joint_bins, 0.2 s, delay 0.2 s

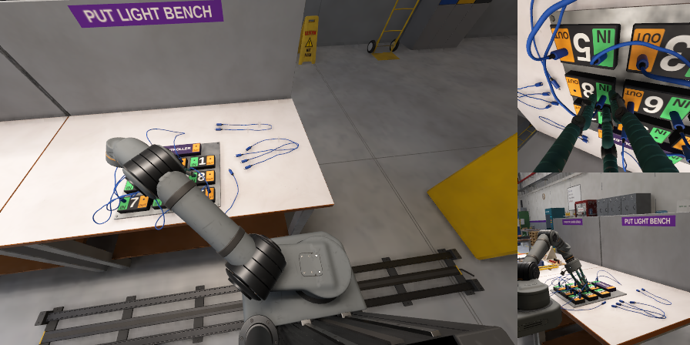R joints -84 39 54 66 -50 75 -6, 499 399 53, 31 -32 -90, -63 63 -44, 29. Torso joints 699. Base. Head -8 55. Camera 11 159 714, 57 -8 -82, -14 -99 0

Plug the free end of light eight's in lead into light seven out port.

137 120 117 124 128 148 114 59 128 128 128 128 128 128
